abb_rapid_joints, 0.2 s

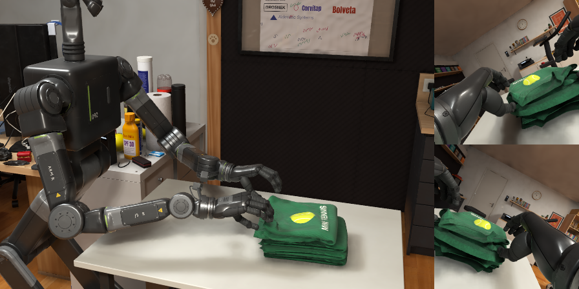R joints 19 15 -20 89 -1 -16 30, 622 -139 911, 71 27 -65, 67 4 74, 42, tips 15 19 124, 21 75 126, 4 75 125, -13 76 121, -28 78 109. L joints 33 15 -54 86 -45 -43 87, 614 25 914, 74 -18 -65, -67 -4 -74, 41, tips 15 -19 125, 21 -75 126, 4 -75 125, -13 -75 122, -28 -77 109. Torso joints 337. Base. Camera 839 -1316 1531, -27 91 -32, 96 28 0
T_ROB_R: MoveAbsJ [19.0,15.3,-20.2,88.9,-0.8,-16.1,29.6], vmax, fine, tool0;
T_ROB_R: g_MoveTo 41.5;
T_ROB_R: Set_thumb [14.6,18.7,124.3];
T_ROB_R: Set_index [20.9,75.4,125.5];
T_ROB_R: Set_middle [3.7,75.0,125.1];
T_ROB_R: Set_ring [-12.6,76.0,121.4];
T_ROB_R: Set_little [-27.8,78.0,109.4];
T_ROB_L: MoveAbsJ [33.2,15.4,-53.7,86.1,-44.6,-43.1,87.4], vmax, fine, tool0;
T_ROB_L: g_MoveTo 41.0;
T_ROB_L: Set_thumb [14.7,-18.7,124.8];
T_ROB_L: Set_index [21.4,-74.6,125.6];
T_ROB_L: Set_middle [3.9,-74.8,125.3];
T_ROB_L: Set_ring [-12.8,-75.3,121.6];
T_ROB_L: Set_little [-28.0,-77.2,109.1];
Set_torso [336.5];
Set_base [0.0,0.0,0.0];

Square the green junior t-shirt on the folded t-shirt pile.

T_ROB_R: MoveAbsJ [17.6,15.8,-19.9,91.0,-0.9,-16.8,29.6], vmax, fine, tool0;
T_ROB_R: g_MoveTo 42.4;
T_ROB_R: Set_thumb [14.7,18.2,124.3];
T_ROB_R: Set_index [20.9,75.9,125.5];
T_ROB_R: Set_middle [3.7,75.6,125.1];
T_ROB_R: Set_ring [-12.6,76.5,121.4];
T_ROB_R: Set_little [-27.8,78.4,109.4];
T_ROB_L: MoveAbsJ [32.7,16.4,-54.4,88.2,-44.1,-44.4,87.1], vmax, fine, tool0;
T_ROB_L: g_MoveTo 42.6;
T_ROB_L: Set_thumb [14.8,-18.3,124.8];
T_ROB_L: Set_index [21.4,-75.5,125.6];
T_ROB_L: Set_middle [3.9,-75.7,125.3];
T_ROB_L: Set_ring [-12.8,-76.2,121.6];
T_ROB_L: Set_little [-28.0,-78.5,109.1];
Set_base [0.2,0.1,0.0];
